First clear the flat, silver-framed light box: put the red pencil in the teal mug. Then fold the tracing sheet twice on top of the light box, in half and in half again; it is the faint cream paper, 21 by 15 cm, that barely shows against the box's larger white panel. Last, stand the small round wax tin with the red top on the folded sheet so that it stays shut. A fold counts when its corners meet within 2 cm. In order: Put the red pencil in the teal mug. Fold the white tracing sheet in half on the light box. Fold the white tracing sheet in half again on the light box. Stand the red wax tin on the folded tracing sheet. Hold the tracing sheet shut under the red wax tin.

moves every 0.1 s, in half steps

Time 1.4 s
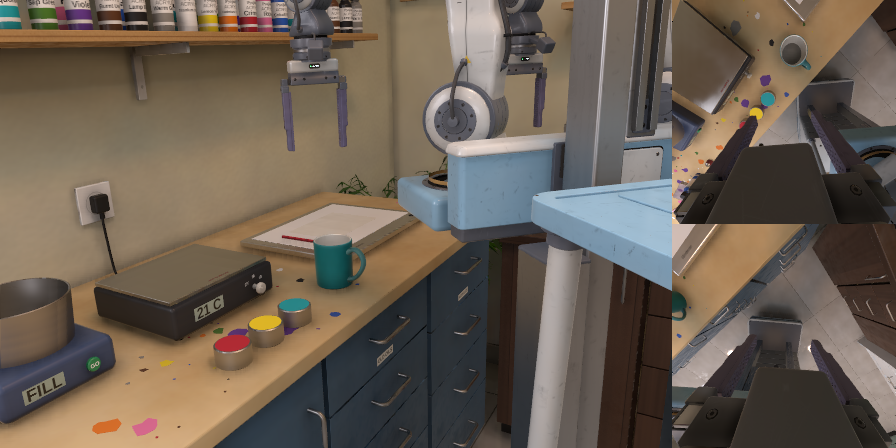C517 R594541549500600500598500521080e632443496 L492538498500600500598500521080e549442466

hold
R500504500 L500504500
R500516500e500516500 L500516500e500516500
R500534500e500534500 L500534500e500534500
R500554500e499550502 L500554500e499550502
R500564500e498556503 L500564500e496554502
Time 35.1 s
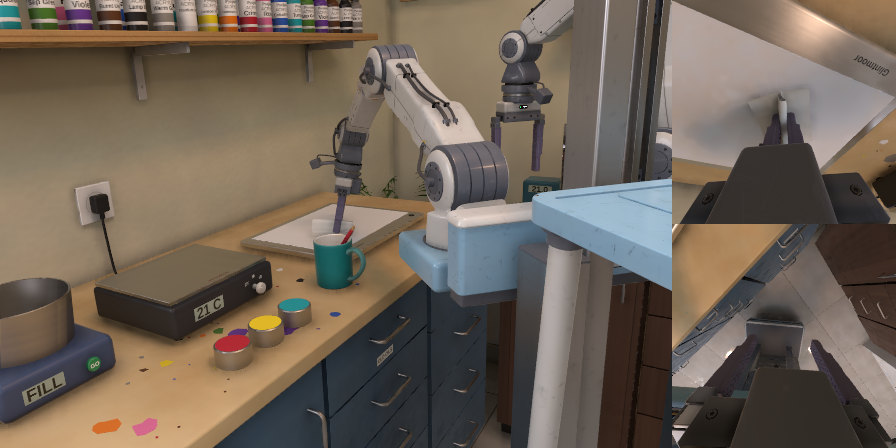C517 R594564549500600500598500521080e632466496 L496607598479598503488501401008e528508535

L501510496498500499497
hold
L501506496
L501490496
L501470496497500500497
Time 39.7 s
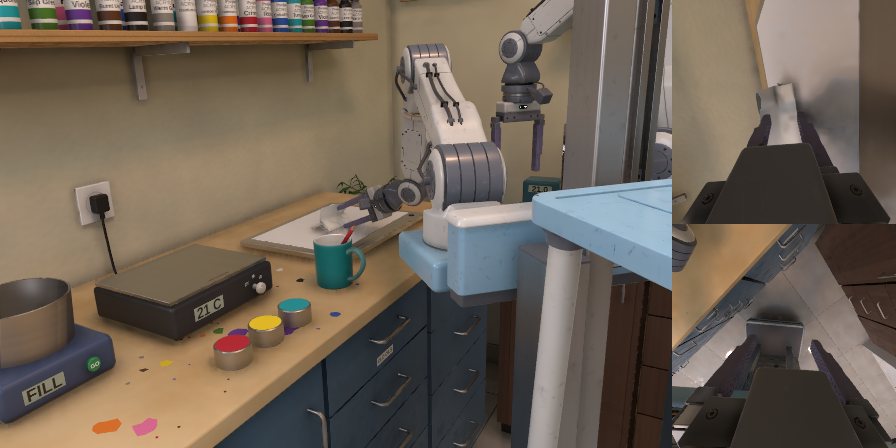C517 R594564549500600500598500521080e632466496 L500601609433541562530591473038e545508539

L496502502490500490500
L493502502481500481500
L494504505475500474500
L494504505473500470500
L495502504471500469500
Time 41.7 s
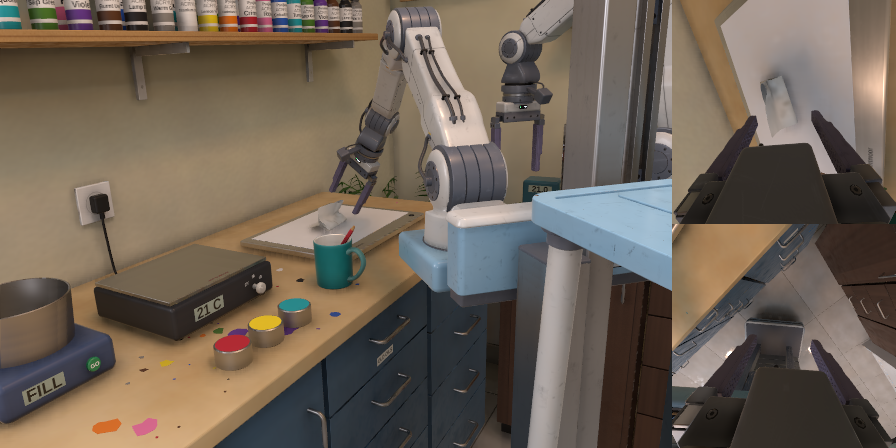C517 R594564549500600500598500521080e632466496 L502588606461585536563553443080e538490525

L495396419502490491500
L478416399504486488500
L467432386504484485500
L463446378504484485500
L460454376504482485500
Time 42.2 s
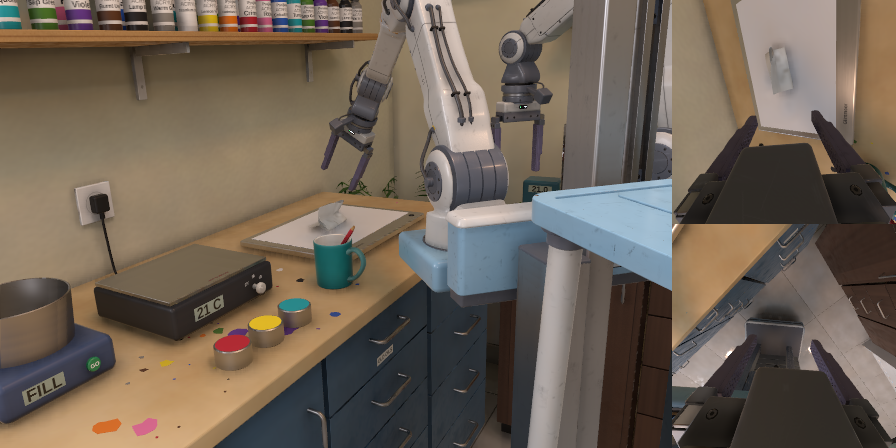C517 R594564549500600500598500521080e632466496 L498570585465587535572549450080e538475504

L460464373504482485500
L459472370504480485500
L458480369502480484500
L459486367502480484500
L457492366502480484500
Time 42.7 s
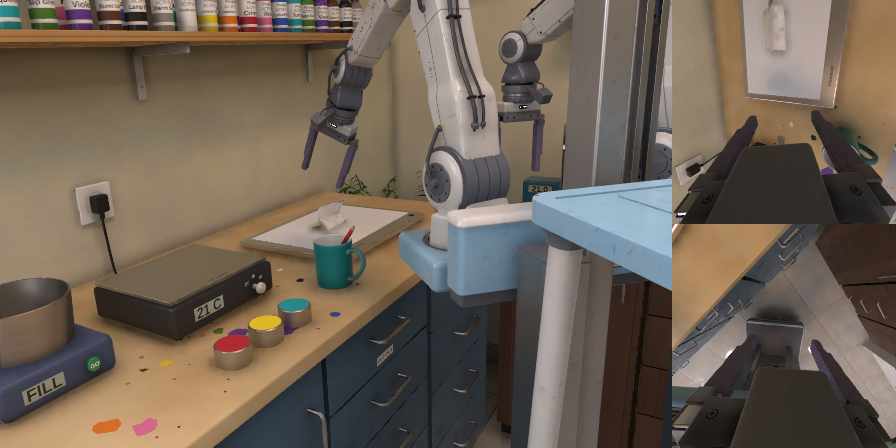C517 R594564549500600500598500521080e632466496 L489564558470590533583541462080e539468483

L459498367504480485500
L459500367505480484500
L458500369505482484500
L456500368505482484500
L456500368504482485500
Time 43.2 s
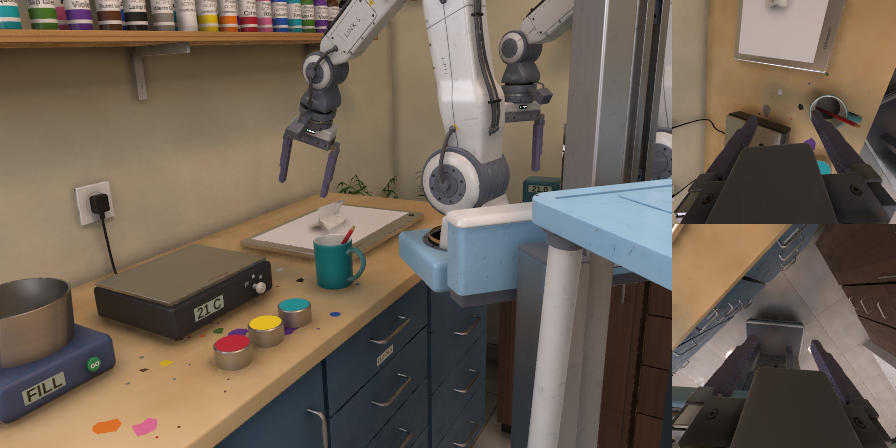C517 R594564549500600500598500521080e632466496 L481564533476591533591533475080e544466471

L457502366504480485500
L459500367504480485500
L459502367502480484500
L458504369502482484500
L456510368502482484500
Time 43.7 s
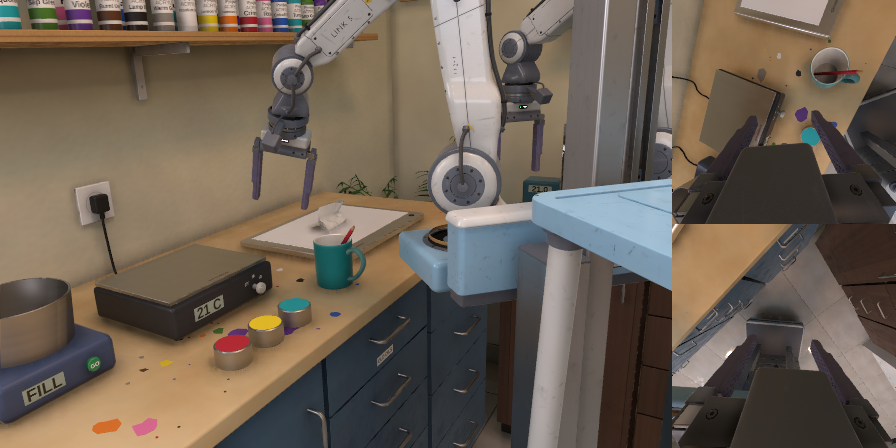C517 R594564549500600500598500521080e632466496 L472564503483593533597522491080e543465468

L456518368502482484500
L458528369502480484500
L459536370502482484500
L460546373504482485500
L462556377504482485500
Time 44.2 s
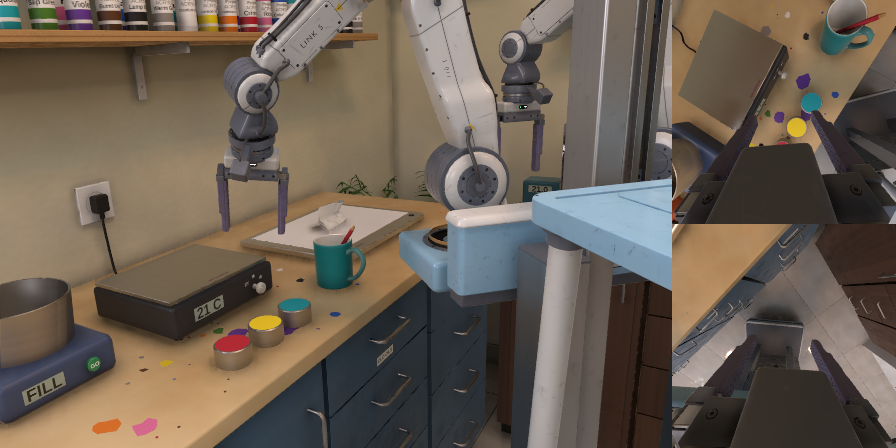C517 R594564549500600500598500521080e632466496 L463569475489593534599510504080e529468463

L463568385502482487500
L467578396502484487500
L473584415500488490500
L479586435500492493500
L486588455501494496500
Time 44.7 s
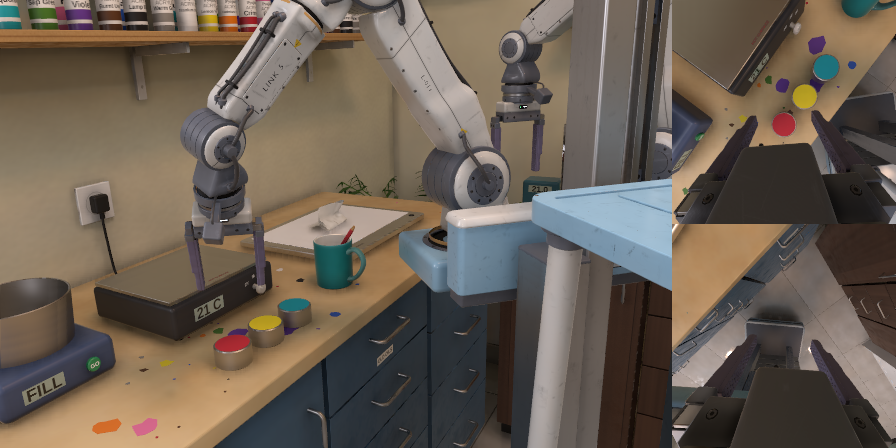C517 R594564549500600500598500521080e632466496 L456585455493593535599501515080e511476452

L491588471
L495582484
L497570490498498499500
L500546497
L500524500
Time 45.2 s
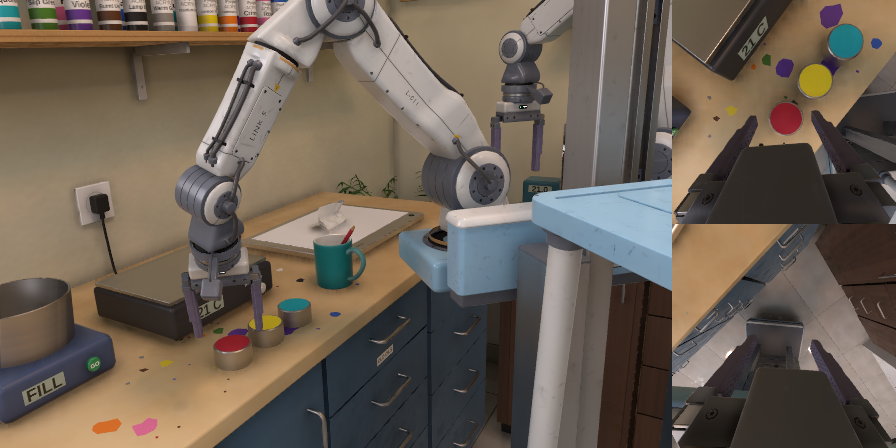C517 R594564549500600500598500521080e632466496 L455601451494593536599500517080e501484446

hold
hold
hold
L502516501
L503532502
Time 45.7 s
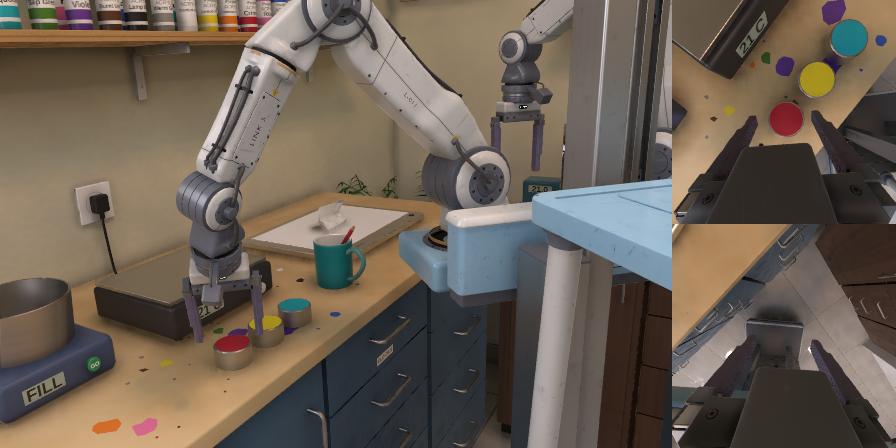C517 R594564549500600500598500521080e632466496 L455603451494593535599500517080e500485446

L505546504
L505546504
L503534502
hold
hold
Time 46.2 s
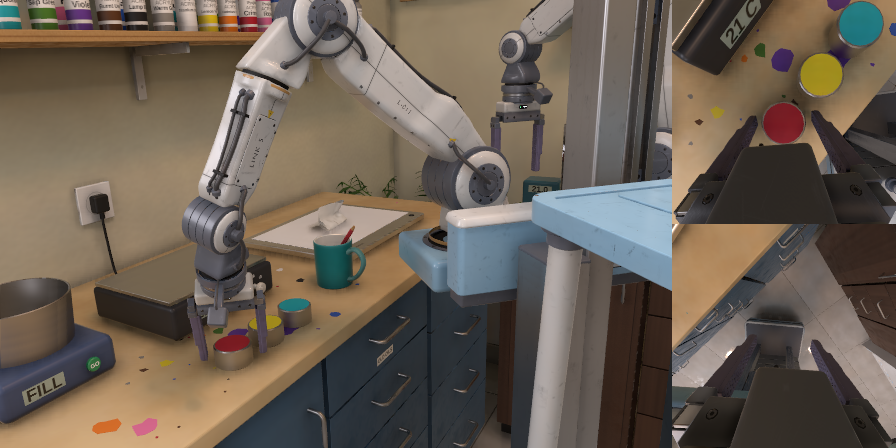C517 R594564549500600500598500521080e632466496 L456611452494593535599500517080e496489444

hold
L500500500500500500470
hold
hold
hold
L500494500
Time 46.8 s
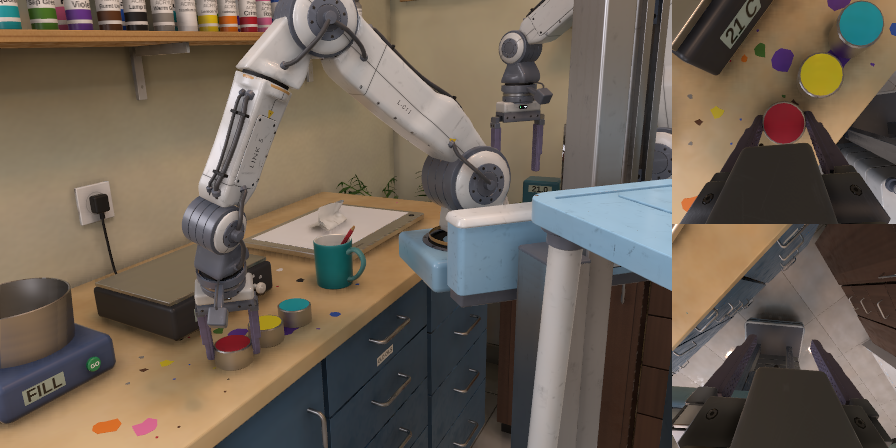C517 R594564549500600500598500521080e632466496 L456611452494593535599500517059e496489444

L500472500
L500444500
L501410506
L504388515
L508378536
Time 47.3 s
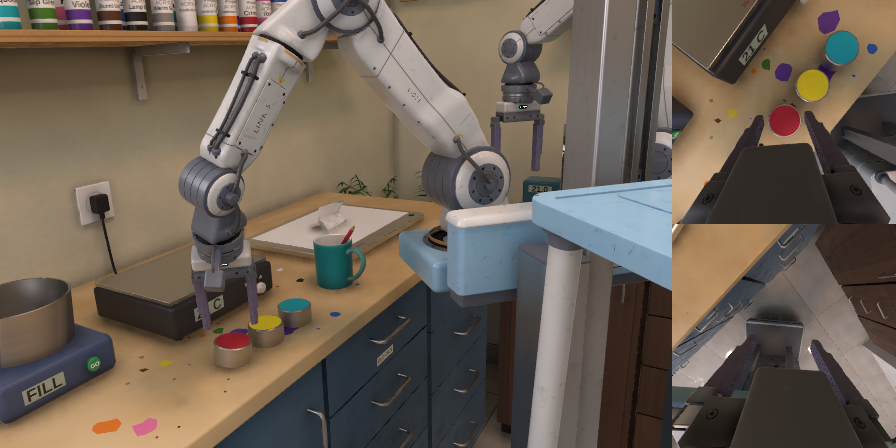C517 R594564549500600500598500521080e632466496 L456598452494593535599500517060e503482448

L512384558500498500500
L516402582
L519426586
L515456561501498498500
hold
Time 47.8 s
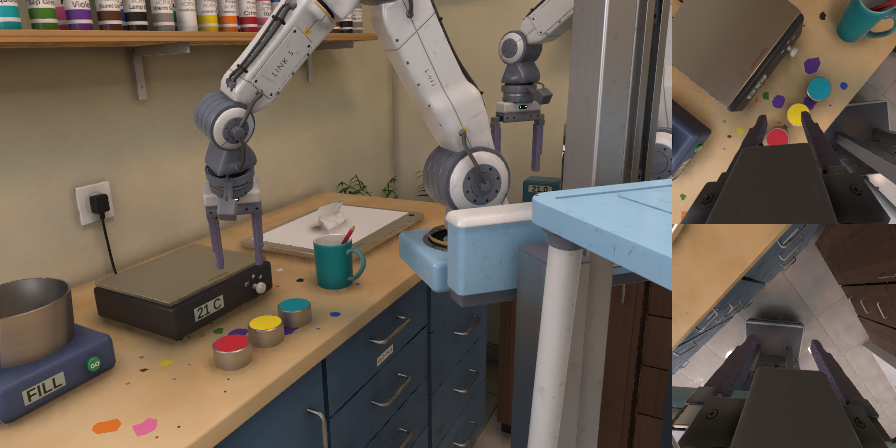C517 R594564549500600500598500521080e632466496 L459578467493594535598500518050e517472458

hold
L499500502
hold
L500500500500500500530
L498508486
L492522464500502500500
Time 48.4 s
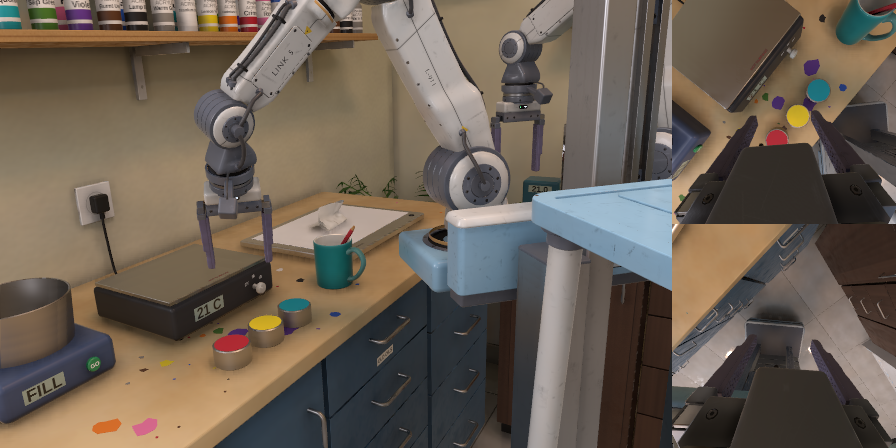C517 R594564549500600500598500521080e632466496 L459578467494593535598500519079e518472459

L487544440500504500500
L482564427
L484578431500504500500
L486586445
L492584464
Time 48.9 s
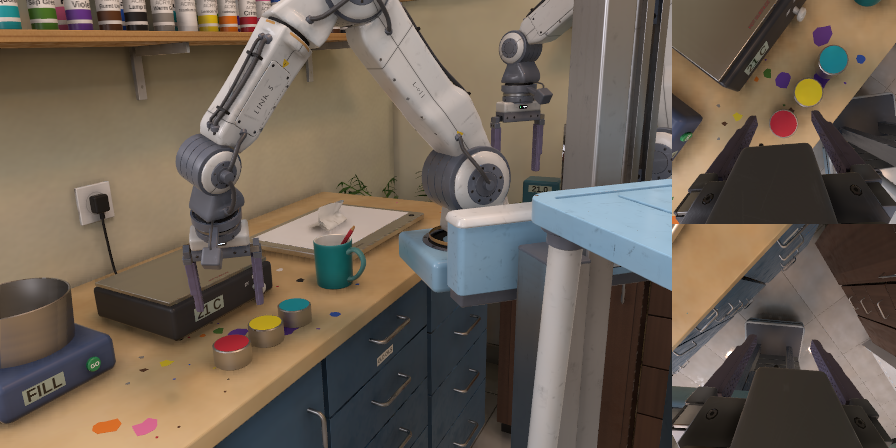C517 R594564549500600500598500521080e632466496 L456591455495593536599499516080e507479450

L496576482
L499554492
L500530497499500502500
hold
hold
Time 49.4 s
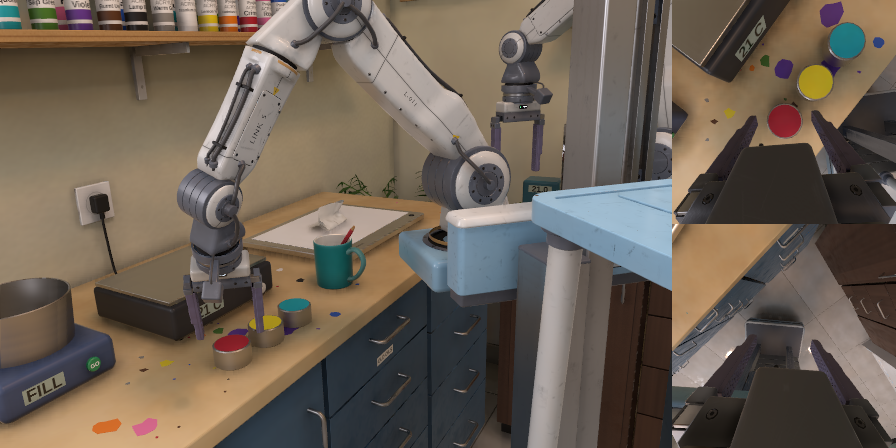C517 R594564549500600500598500521080e632466496 L455602452494593535599500516080e500484446

hold
L500502500
L500516500
L500534500
L500546500
L501546498
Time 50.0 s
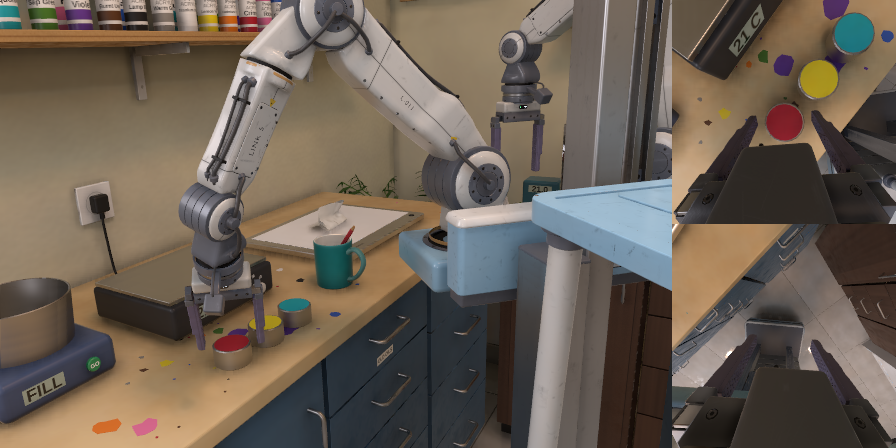C517 R594564549500600500598500521080e632466496 L455606452494593535599500516080e498487445

L501532498
hold
hold
hold
L500500500500500500470
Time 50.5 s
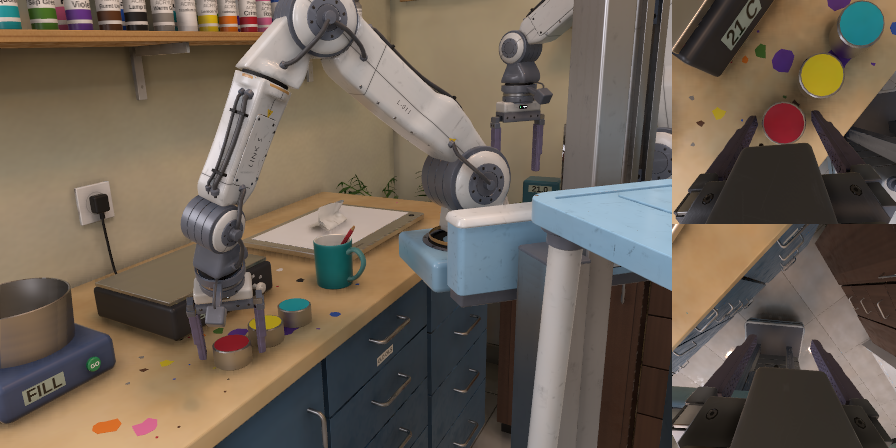C517 R594564549500600500598500521080e632466496 L455610452494593535599500516079e496489444

hold
hold
hold
L500494500
L500472500
L500440503
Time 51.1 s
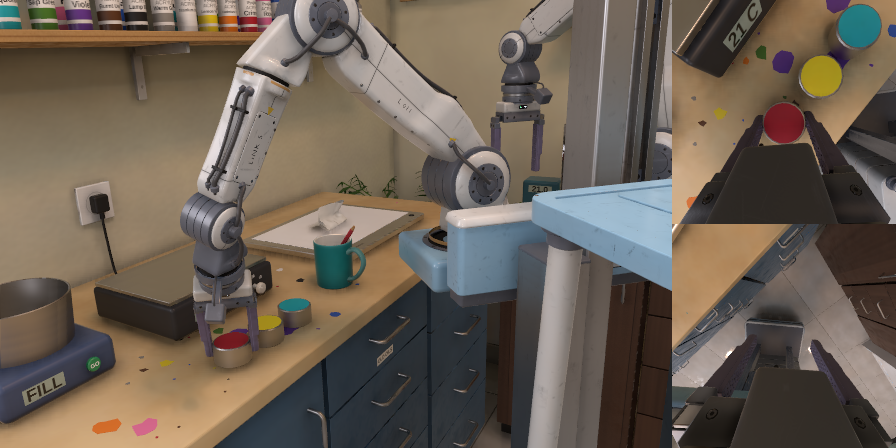C517 R594564549500600500598500521080e632466496 L455608452494593535599500516058e496488445

L501404508
L506382519
L510376540
L518382563501498498500
L523400587
